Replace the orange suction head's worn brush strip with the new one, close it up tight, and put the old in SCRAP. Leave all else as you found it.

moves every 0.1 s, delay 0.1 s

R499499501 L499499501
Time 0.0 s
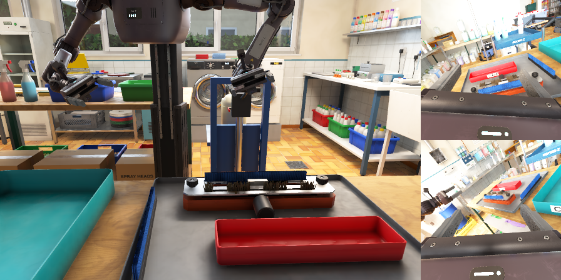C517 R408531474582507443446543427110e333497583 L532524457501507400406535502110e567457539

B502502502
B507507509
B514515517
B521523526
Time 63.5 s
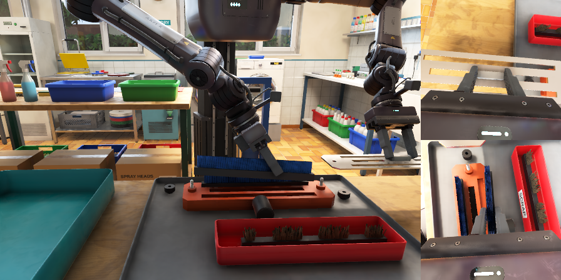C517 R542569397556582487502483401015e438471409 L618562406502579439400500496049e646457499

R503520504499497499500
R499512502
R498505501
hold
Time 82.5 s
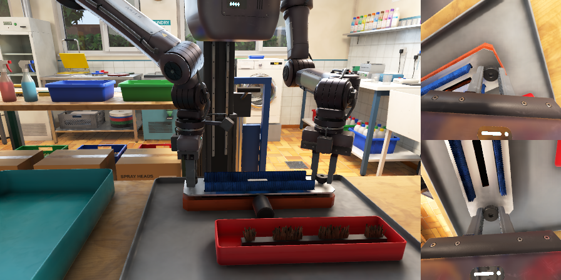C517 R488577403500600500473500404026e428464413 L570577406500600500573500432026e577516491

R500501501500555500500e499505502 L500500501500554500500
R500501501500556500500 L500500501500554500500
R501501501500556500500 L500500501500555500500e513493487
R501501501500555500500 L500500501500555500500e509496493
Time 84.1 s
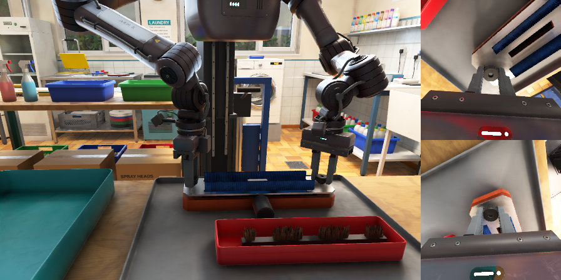C517 R488577403500600500545500589026e424475421 L570577406500600500442500581026e601502474

R501501501499555500500 L499500500499555500500e520474482
R501501501500551500512 L500500500500551500512e520469479
R501501501500532500500 L500500501500531500500
R501501501500512500500 L500500501499511500500
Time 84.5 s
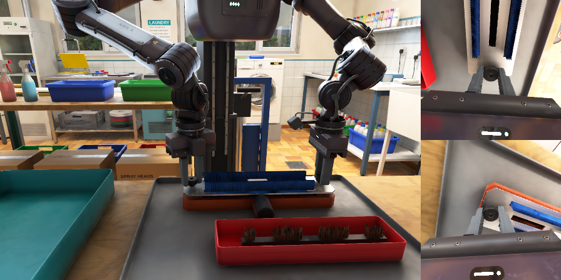C517 R488577403500600500592500540026e424477422 L570577406500600500507500600026e609492467

hold
hold
hold
R500498502499496500500 L500499501500495500500e499496496
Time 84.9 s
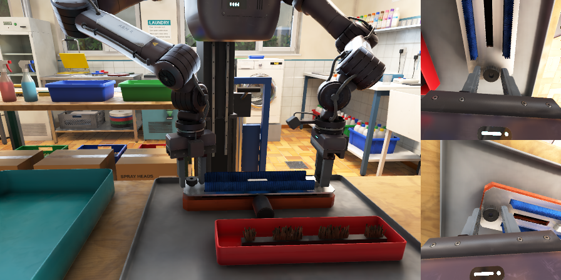C517 R488578403500600500592500538038e424477422 L570578406500600500509500600038e609492467

R500499502499477500500 L501499501500476500500e498498497
R501499501500456500500 L501499501500456500500
R500499501500447500500 L500499501500447500500
R501499501500445500500e504494493 L500499501500446500500
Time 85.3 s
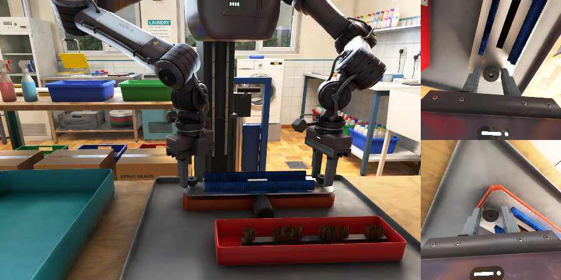C517 R488578403500600500559500581038e424475421 L570578406500600500454500589038e608493468

R500500501500445500500 L501499502500445500500
R500499501500445500500 L501500502500445500500
R500499502500445500500 L500500501500445500500
R501499501499445500500e504493493 L500499501500446500500
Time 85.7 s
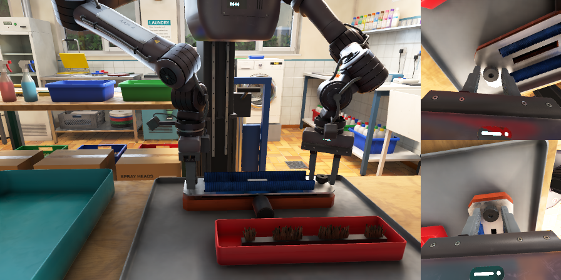C517 R488578403500600500479500598038e424473419 L570578406500600500403500526038e605498471

R500500501499445500500 L500499502499446500500e489512507
R501499501500445500500 L500500502499445500500
R501499502500446500500 L501500502500445500500
R500499501499446500500 L501499501500445500500
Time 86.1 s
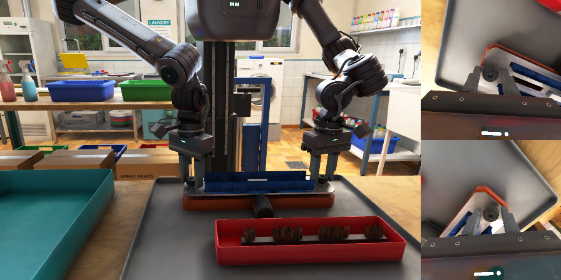C517 R489578403500600500413500550038e426470417 L570578406500600500416500446038e601503475

R500499501499445500500 L500499501500446500500
R500499501500445501500 L500499501500446500500e484510506
R501499501500445500500 L500500502500445500500
R501499501500445500500e505492493 L501500502500445500500
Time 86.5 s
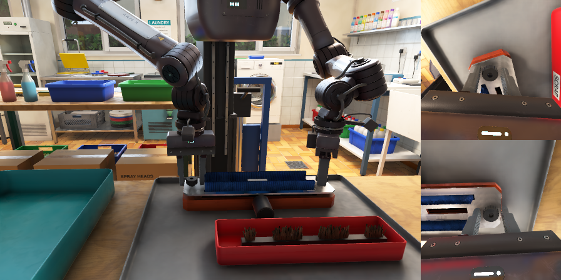C517 R488578403500600500405500469038e427468415 L570578406500600500484500401038e594507478

R500499501500445500500 L500499500500445500500e474513512
R501499501500445500500 L499499501500445500500e464517520
R500500502500446500500 L500500503500446500500
R500499502500445500500 L501499503500446500500
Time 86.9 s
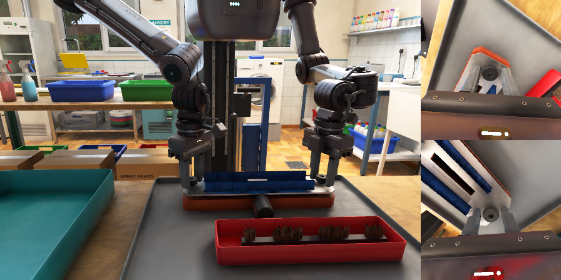C517 R488578403500600500459500409038e428464413 L570578406500600500563500422038e581513486

R501499501500445500500 L502498501500446500500
R501499500499445500500 L501499501500445500500
R500499501499445500500 L501500501500446499500
R500499502500449500500e508492493 L500499501499450499500
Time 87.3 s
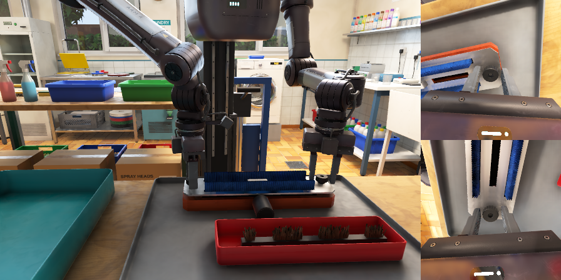C517 R488578403500600500540500409038e430462411 L570578406500600501600500495038e576516492

R501499501500469500500 L500499501499469500500
R501499501500489500500
L500499500500499500500
R500500501500500500462 L500499501500500500462
